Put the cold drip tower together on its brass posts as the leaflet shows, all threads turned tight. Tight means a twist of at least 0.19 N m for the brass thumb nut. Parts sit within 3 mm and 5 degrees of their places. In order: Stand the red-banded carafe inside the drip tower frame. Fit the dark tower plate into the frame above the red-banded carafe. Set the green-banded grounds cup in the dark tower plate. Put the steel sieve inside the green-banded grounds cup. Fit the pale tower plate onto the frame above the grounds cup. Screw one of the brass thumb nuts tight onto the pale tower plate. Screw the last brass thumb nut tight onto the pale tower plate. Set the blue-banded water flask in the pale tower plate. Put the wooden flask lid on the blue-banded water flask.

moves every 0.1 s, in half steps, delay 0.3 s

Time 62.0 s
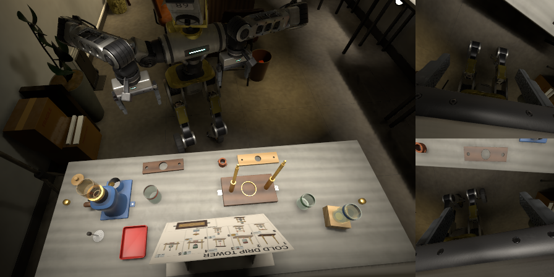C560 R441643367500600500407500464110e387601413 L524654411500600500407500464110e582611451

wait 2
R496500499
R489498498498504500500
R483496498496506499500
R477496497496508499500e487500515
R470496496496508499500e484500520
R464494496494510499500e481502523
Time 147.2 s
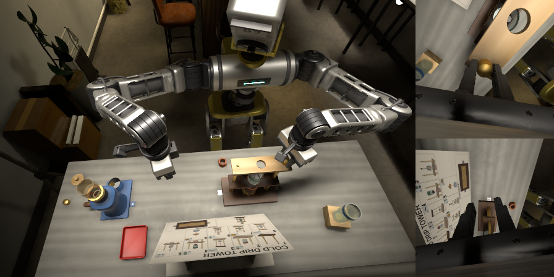C560 R469642306500600499465501594032e423614355 L564661322500600500455500589025e630624343

hold
L500500500500498500500
L500500500500480500500
L500502500500456500500
L500502500500430500500e501482504
L500500500500410500500e504464509
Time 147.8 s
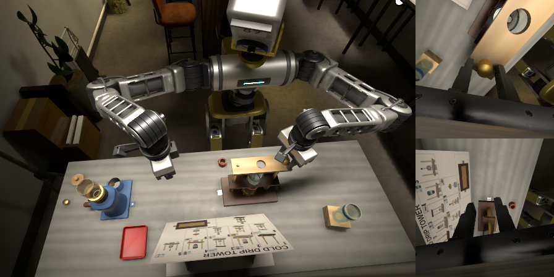C560 R469642306500600499465501594032e423614355 L563661322500600500453500588037e630623343

L500498500500400500500
L500500500500398500500
L500502500500398500500
L500500500498398500500e501480506
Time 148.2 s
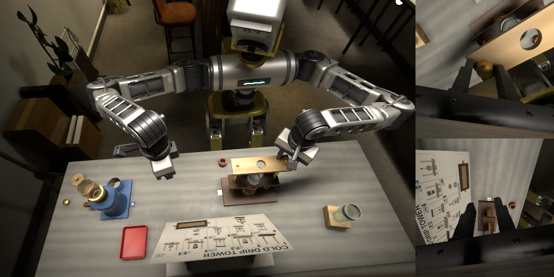C560 R469642306500600499465501594032e423614355 L563661322500600500413500549037e631618344

L500498500498398500500
L500500500500398500500
L500502500500398500500
L500500500500398500500
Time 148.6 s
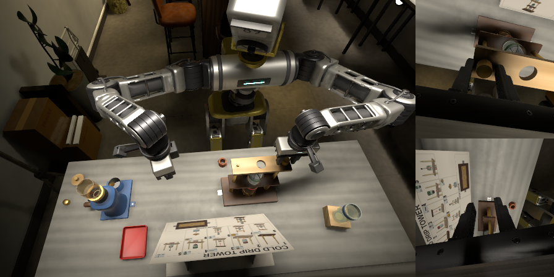C560 R469642306500600499465501594032e423614355 L563661322500600499403500475037e631615345

L500498500500398500500e502478508
L500500500500398500500
L500500500498398500500
L500500500498398500500
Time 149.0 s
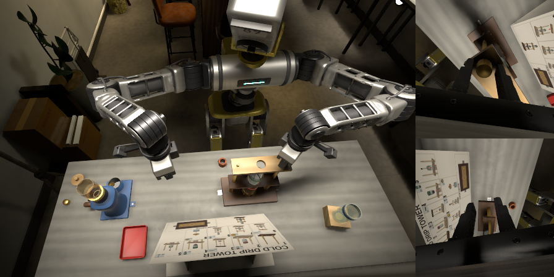C560 R469642306500600499465501594032e423614355 L563661322501600500456501410037e631612346

L500500500500398500500
L500500500500398502500
L500500500500398500500
L500500502500398500500
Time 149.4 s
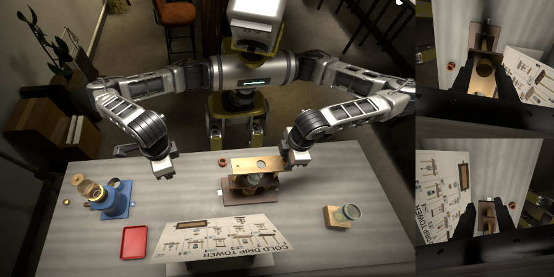C560 R469642306500600499465501594032e423614355 L564661322501600500522500402037e631608347

L498500500500398500500
L500500500498398500500
L500500500500398500500
L500500500500398500500
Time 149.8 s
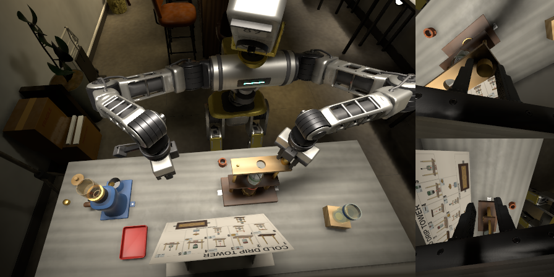C560 R469642306500600499465501594032e423614355 L563661322500600501584500445037e630605348

L500500500500398500500
L500500500500398500500
L500500500500398500500e492474510
L500500500500398500500
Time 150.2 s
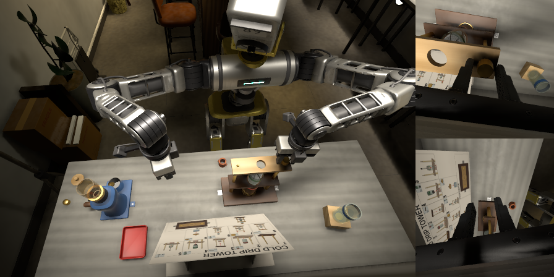C560 R469642306500600499465501594032e423614355 L563661322500600500598500519037e630602350

L500500500500398500500
L500500500500400500500e487466515
L500500500500412500500
L500498500500430500500
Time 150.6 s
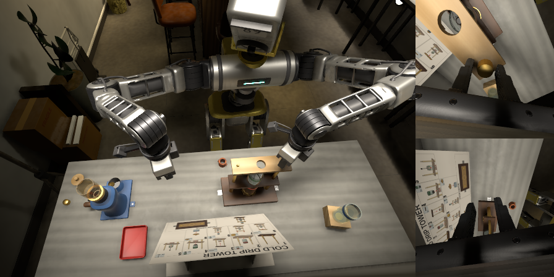C560 R469642306500600499465501594032e423614355 L563661322499600500558500582037e629597352

L500500500500458500500
hold
L500500500500498500500
hold
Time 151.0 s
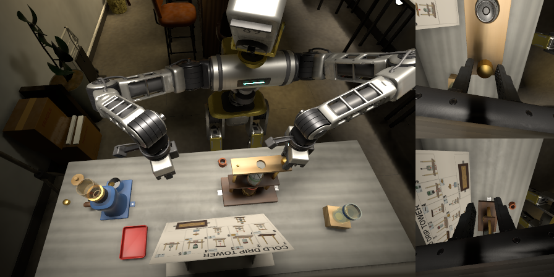C560 R469642306500600499465501594032e423614355 L563661322500600500502500600037e626592354

L500500500500500500463
L500500500
hold
hold
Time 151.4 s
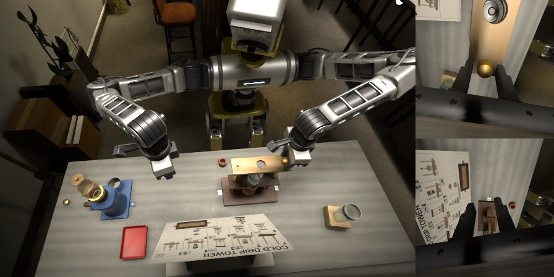C560 R469642306500600499465501594032e423614355 L563661322500600500498500600037e626592354

L500500498500502500500
L500500498500522500500
L500500498500546500500
L500500498500572500500
L500500498500592500500
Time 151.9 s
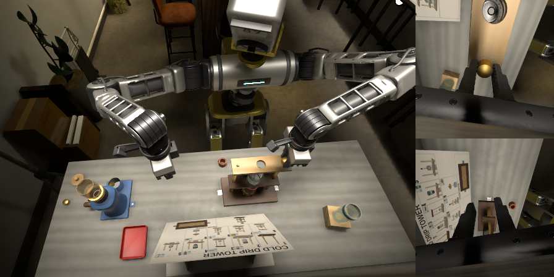C560 R469642307500600499465501594032e423614355 L563661322500600500505500600025e627592354

L500500498500600500500
L500500498500602500500e506518490
L500500498500604500500
L500500498500604500500
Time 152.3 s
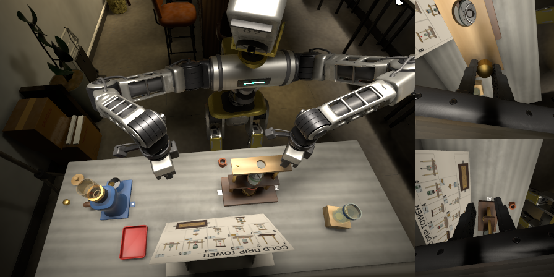C560 R469642307500600499465501594032e423614355 L563661322500600500563500578025e629597352

L500500498500602500500
L500500498500602500500
L500500498500604500500
L500500498500604500500e501516494
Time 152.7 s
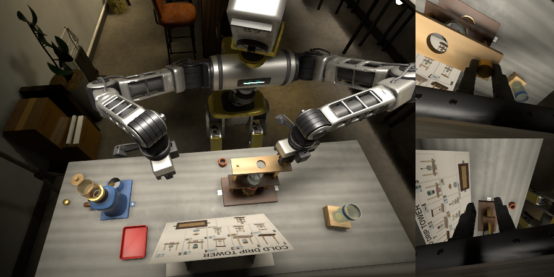C560 R469642306500600499465501594032e423614355 L563661322500600500599500513025e630602350

L500500498500604500500
L498500498500602500500
L498500498500602500500
L498500498500604500500
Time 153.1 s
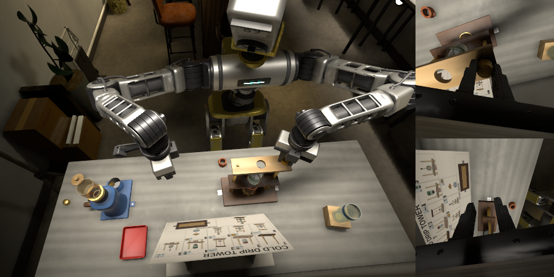C560 R469642307500600499465501594032e423614355 L564661322500600500580500440025e631606348

L498500498500604500500e501516494
L498500498500604500500
L498500498500604500500
L498500498500604500500e499510496
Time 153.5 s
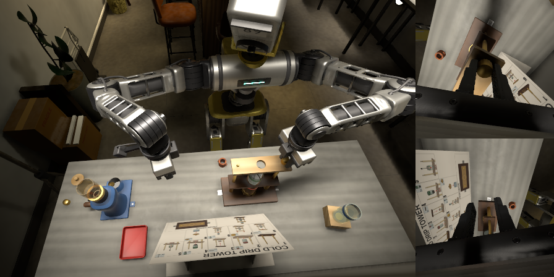C560 R469642306500600499465501594032e423614355 L564661322500600500516500401025e631610347

L498500498500602500500
L498500498500602500500
L498500498500604500500
L498500500500604500500
